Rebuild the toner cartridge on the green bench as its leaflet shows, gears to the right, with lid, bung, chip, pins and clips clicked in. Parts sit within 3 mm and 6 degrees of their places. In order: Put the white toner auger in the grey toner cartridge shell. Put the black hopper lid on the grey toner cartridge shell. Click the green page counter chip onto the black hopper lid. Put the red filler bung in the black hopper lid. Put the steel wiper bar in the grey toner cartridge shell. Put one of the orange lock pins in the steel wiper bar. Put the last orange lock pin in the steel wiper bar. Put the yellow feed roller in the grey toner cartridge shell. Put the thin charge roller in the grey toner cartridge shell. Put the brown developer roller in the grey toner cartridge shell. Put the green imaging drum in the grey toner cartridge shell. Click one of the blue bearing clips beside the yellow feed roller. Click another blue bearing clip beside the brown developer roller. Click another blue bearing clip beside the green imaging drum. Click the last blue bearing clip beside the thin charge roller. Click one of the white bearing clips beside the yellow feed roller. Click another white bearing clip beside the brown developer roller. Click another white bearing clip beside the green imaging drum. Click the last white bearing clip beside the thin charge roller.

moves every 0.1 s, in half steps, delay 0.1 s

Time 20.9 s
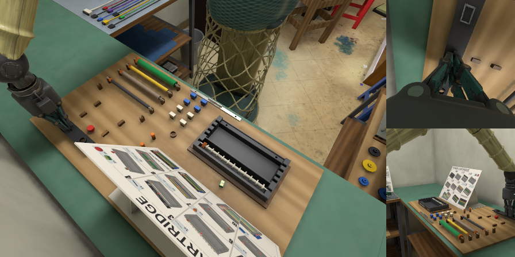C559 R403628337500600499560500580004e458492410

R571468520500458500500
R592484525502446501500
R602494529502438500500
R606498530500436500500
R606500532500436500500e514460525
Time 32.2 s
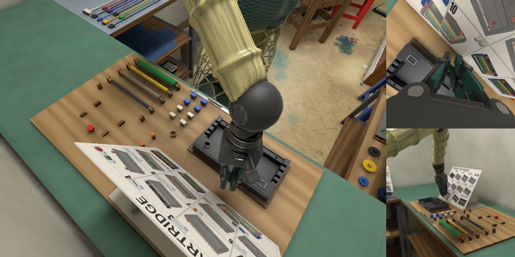C559 R528622289497597477401500514011e482506395

R531500499500432500500e460540495
R530498497500430500500e464544494
R530500497500430498500e468548493
R530500497500432498500e473550492
R533502498500436500500e484550492
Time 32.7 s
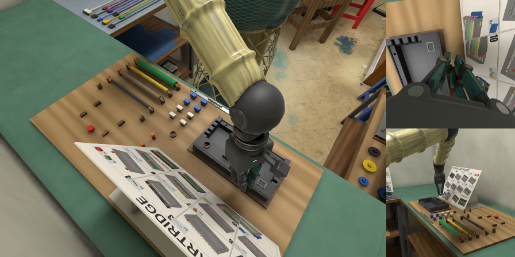C559 R536622288511597480413500451011e472516394

R533500498498444500500e494542491
R533500498498462500500
R531500499500480500500
R533500498
R534502498
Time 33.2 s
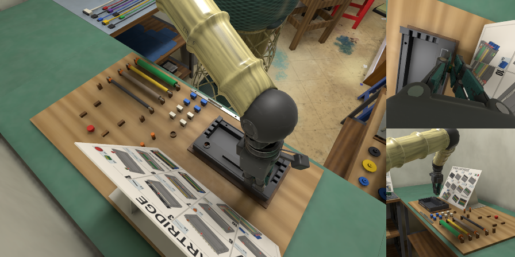C559 R545622288517597486437500423011e472526392

R531506499
R527508500
R518508500
R510506500
hold
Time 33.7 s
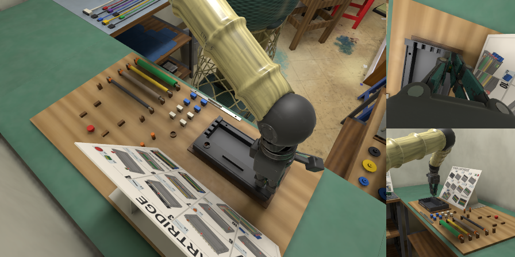C559 R552623287517597486437500423011e477527390

hold
hold
R500502502
R502504501
R502506501500498500500
R502506500
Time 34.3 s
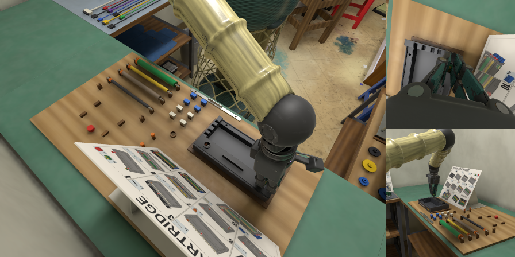C559 R552624287518597485437500423011e478527389

R500508500
R500508500
R500508500
R500506500
R500508500
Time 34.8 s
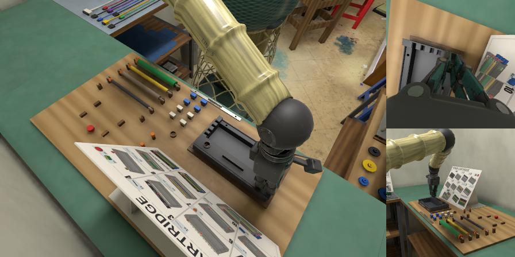C559 R552626287518597486437500422011e478529389

R500508500
R498514500e496512499
R498518500e496514499
R498522500e499516496
R498526500
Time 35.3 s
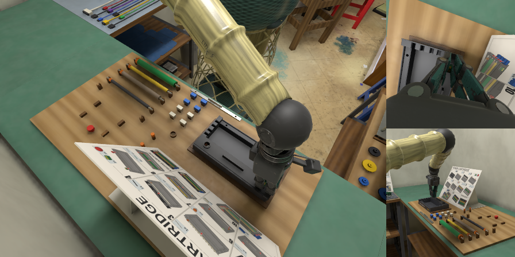C559 R552627287518597485437500422011e478530389

R498530500
R500502498
hold
hold
R498502500
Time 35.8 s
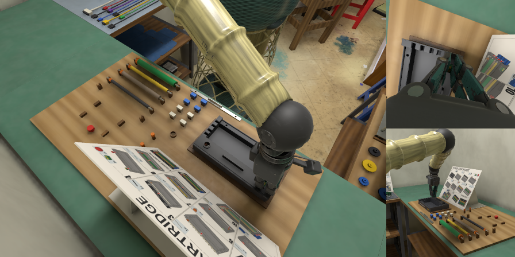C559 R552627287518597486437500422011e478530389

hold
hold
R500500500
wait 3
R500500500500500500510
R500500500500500500509
hold
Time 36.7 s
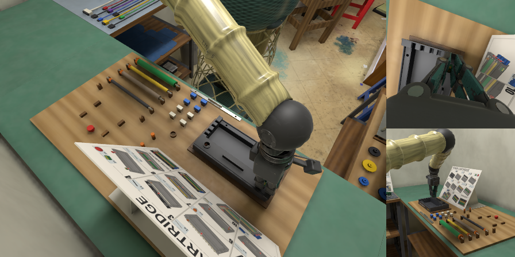C559 R552627287518597486437500422012e478530389

hold
hold
hold
R500492500
R498486500
R493476504
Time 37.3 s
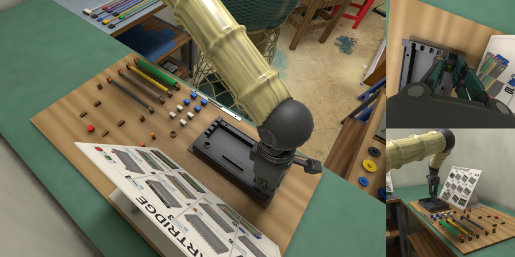C559 R552626287518597486437500422020e478529389

R486470510500500500513
R464478521500500502500
R443492536502498501500e444478522
R422498545503496503500e427480530
R412500552503496503500e424476535
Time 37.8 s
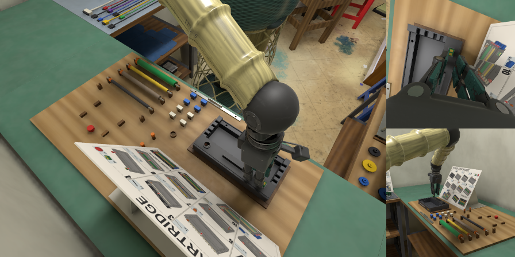C559 R543621293517598487438500422028e470523393

R408500555505496503500e425474539
R408498555505496505500e425478541
R408500553505496505500
R408502553505496505500
R408500553503496505500e433480547
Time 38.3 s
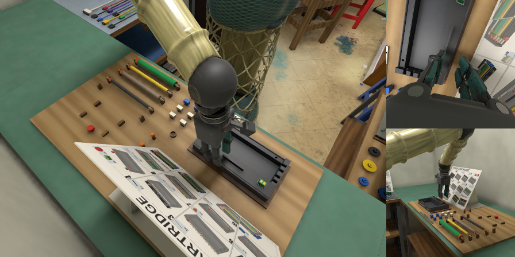C559 R518621308513599490441500419033e450516404

R408500555503496505500e432486549
R406500555505496505500e436486550
R406500553505496505500e440486551
R404500548503496505500e441490553
R404500544503496505500
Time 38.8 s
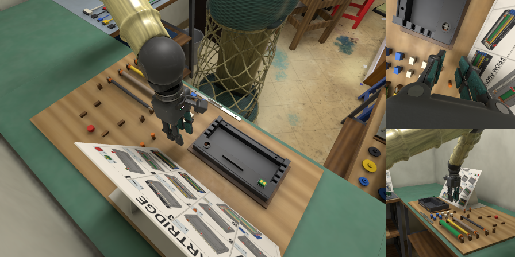C559 R493621323510599493444499417033e432511418

R403500540505496505500
R401500532505496505500e452500549
R399500526503496503500e452508547
R396502521503496503500e457508543
R394500513503496505500e466508537
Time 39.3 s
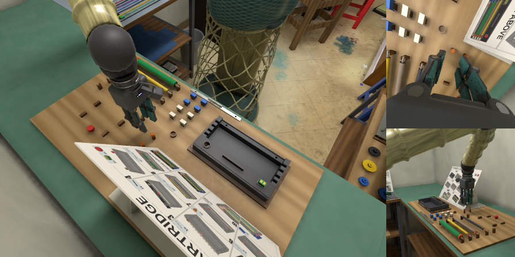C559 R462621333506600496447500415033e415511434

R395502507503496505500e470514530
R395512499503496505500e475520523
R396526494503496505500e480528511
R405536490501498506500e484532504
R420540491501498506500e487536499
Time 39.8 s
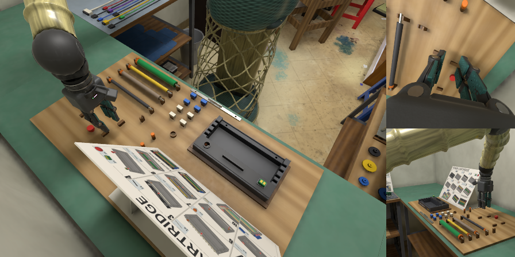C559 R436625333503600499450500413033e409515440

R447528494e493524498
R474516496
R491504498
hold
hold
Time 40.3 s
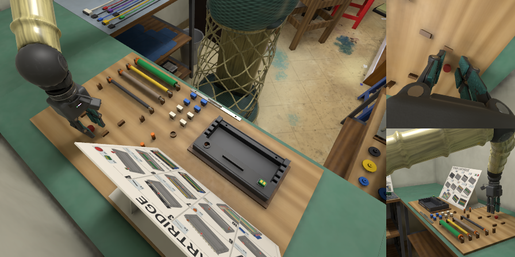C559 R426631332501600499451500413033e407521440

hold
R499504502
R493510506
R490516509
R489518507500498502500
R493518504
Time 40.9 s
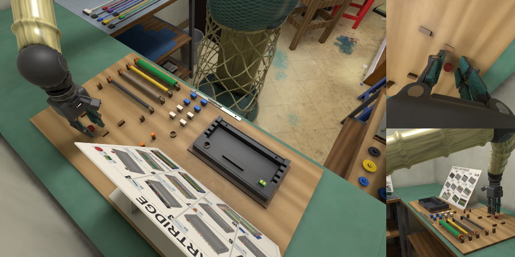C559 R425633333500600499451500413033e407522440

R499516502
R500510502
R502506500
hold
R500502500
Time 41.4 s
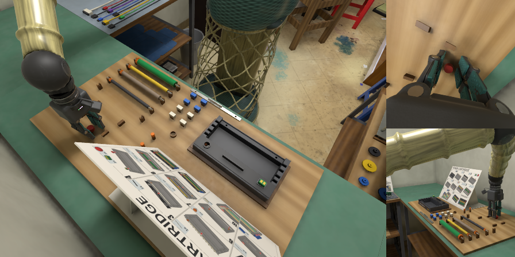C559 R424637334500600500452499412033e407523440

R500500500500502500467
hold
hold
hold
hold
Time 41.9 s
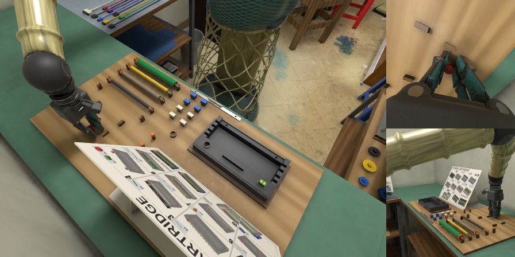C559 R424637334500600500451500413020e407523440

hold
R500488500
R502472501e496492509
R508450500
R520438499
R548440495502502500500
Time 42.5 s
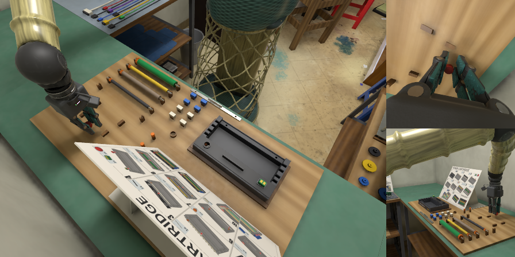C559 R425629334500600499451499413020e406521441

R576456490e524470482
R597476485502504500500e530480470
R606492487500506500500e536482463
R610500486500506500500e543482457
R612500486500506500500e545488454
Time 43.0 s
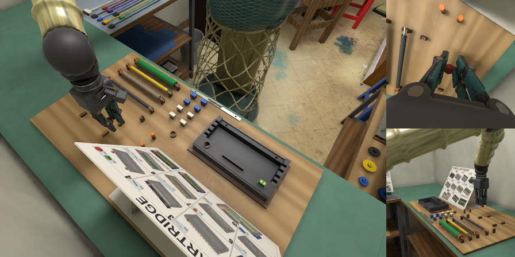C559 R448621331499600500448500415020e414513436

R611498484500506498500
R609500482500506498500
R611500482500506500500e556490452
R612500479500506500500e556496452
R610500478e560498451
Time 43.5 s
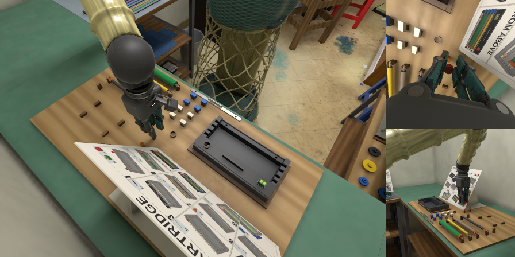C559 R478621326499600500443500418020e428509423

R607500476500504498500e563500452
R607500476500506498500e567500453
R607500474500506500500e569504453
R599506474500506500500e567510455
R585510476e559514461
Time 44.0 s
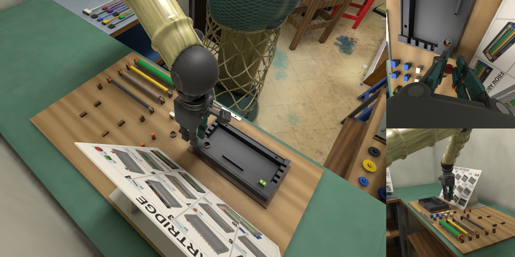C559 R507621318500600501439500421020e446509409

R556508485
R529504493498502500500
R512502499
hold
hold
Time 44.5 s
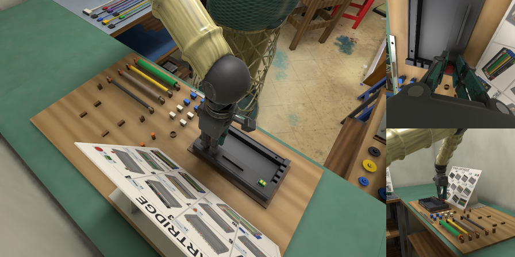C559 R518623315499600500437499422020e456511403

R498500500
hold
hold
R500502500
R498504500
R496506499
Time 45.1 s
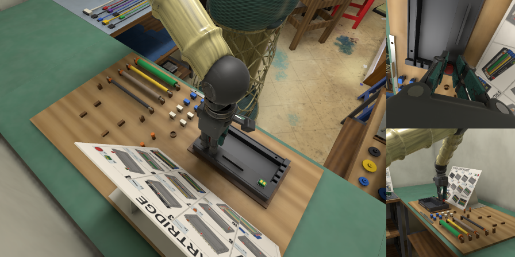C559 R518624315500600500437500422020e456511403

R498504500
R500506500
R500508500
R500510500
R500510500
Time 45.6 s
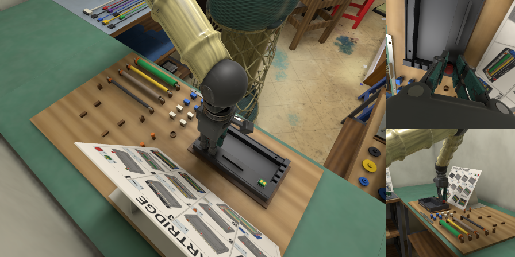C559 R518625315500600500437500422020e456512402

R500512500
R498516500
R498520500500500498500
R498522500
R498526500
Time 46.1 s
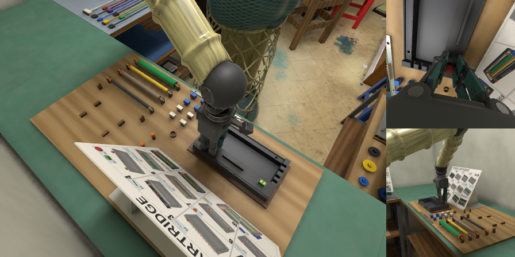C559 R518626315500600500437500422020e456512402

R500526500
R500502500
hold
hold
hold
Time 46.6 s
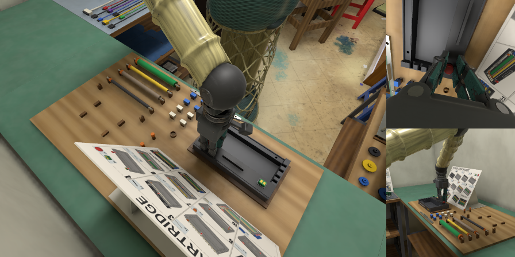C559 R518627315500600500437500422020e456512402

hold
hold
R500500500
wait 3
R500500500500500500510
hold
hold
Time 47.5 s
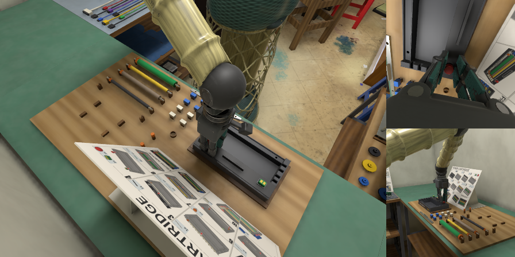C559 R518627315500600500437500422029e456512402

hold
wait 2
R500494500
R500486500
R499474506
R501468514
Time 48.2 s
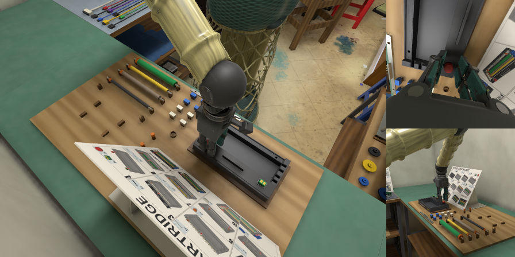C559 R518625315500600500437500422030e456511402

R503478536
R504490559502500500482e479472524
R504498583e474468529
R503500598e472458536
R506500603e476456537
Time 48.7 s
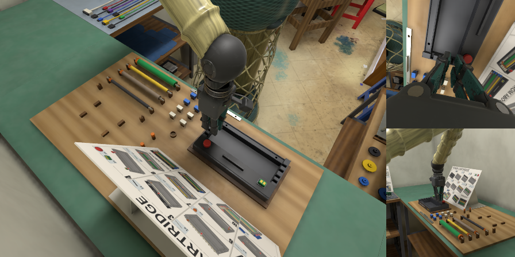C559 R518621331500600500437500422012e452503408

R506502603e480460536
R507516605e485468530
R504526604502502501500e489474523
R506532593e495482514
R506534577e499490506
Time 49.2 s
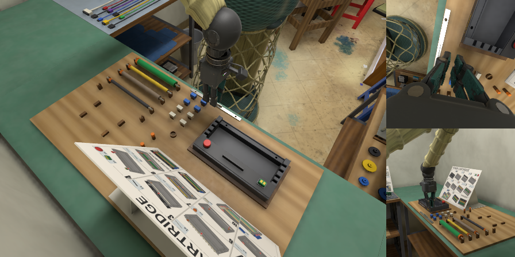C559 R520625359500600500437500423012e447492417

R502528551
R500514527
hold
R500502502
hold
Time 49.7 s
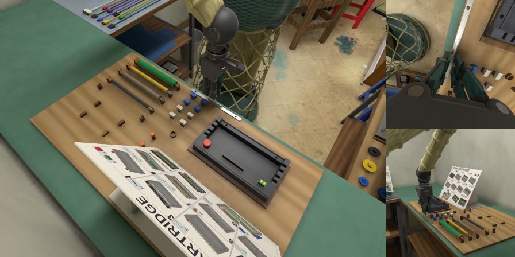C559 R521630368500600500437500423012e448490418

hold
R503506497
R507514496
R509522494
R506524492498500499500
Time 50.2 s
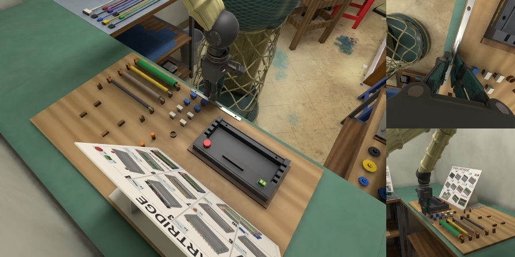C559 R522632368500600501437500423012e448491417

R505524495
R502520500e502516489
R500514500
R500510500
hold
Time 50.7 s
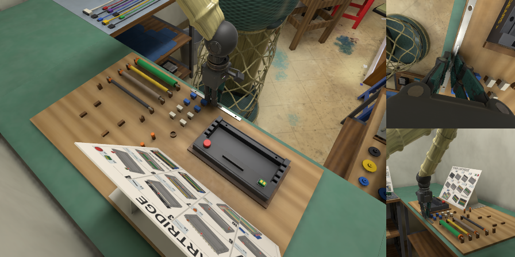C559 R522638367501600500437500423012e450495414

hold
R500500500500500500487
hold
hold
hold
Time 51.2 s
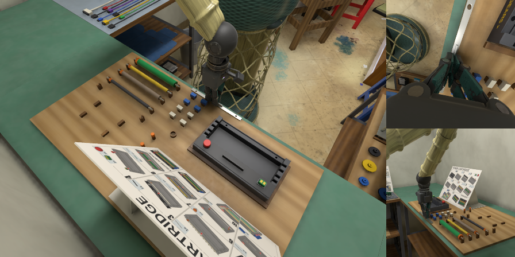C559 R522638367500600500437500423002e450495413

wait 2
R502490500
R502476500
R505454495
R511440485e494478518
R524448461e506494501
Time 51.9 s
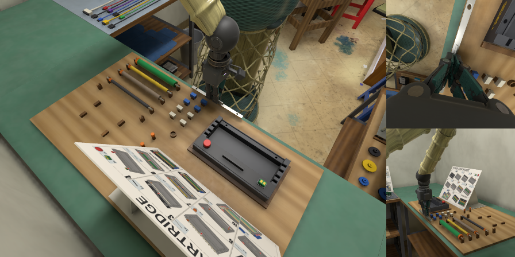C559 R523633366500600500437500423002e450492415

R538468435e525512477
R552486416e542528459
R560496405e552538451
R559500404e558542449
R558502406e558542451
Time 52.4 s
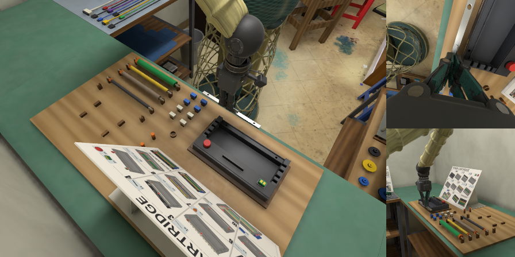C559 R534625348500600501437501423002e457496409

R553506411e557542455
R547510423498500500500e552542461
R531508449
R515506476
R506502492
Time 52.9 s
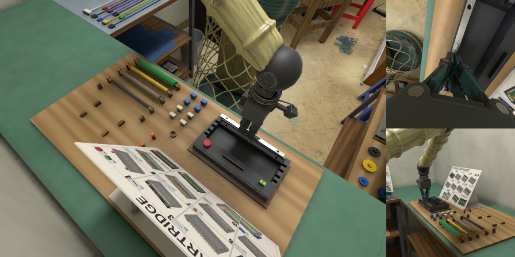C559 R546626327500600501437501423002e471507398

R501500498
hold
hold
hold
R500502500500498500500
R500506500
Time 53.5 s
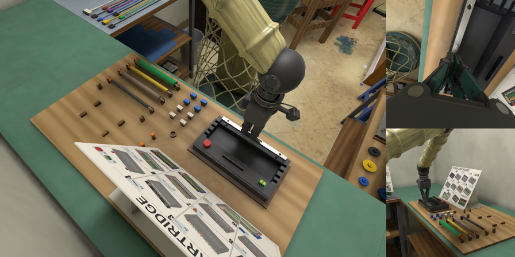C559 R547627326500600500437500423002e472508397

hold
R500504502
R500506502
R500510500
R500510498
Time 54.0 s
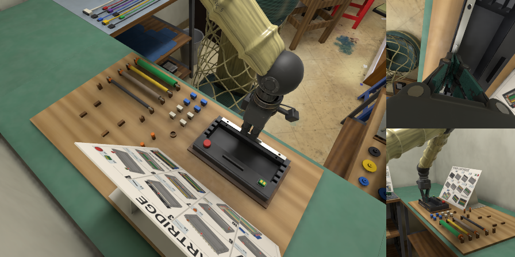C559 R547628326500600500437500422002e472508397

R500510500
R500510502
R500510502
R500510500
R500510500
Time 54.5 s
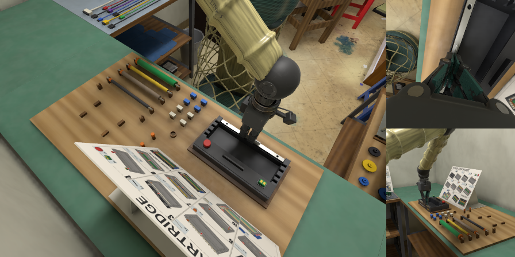C559 R547631326500600500437500422002e473510396

R500510500
R500516500
R500500500
hold
hold
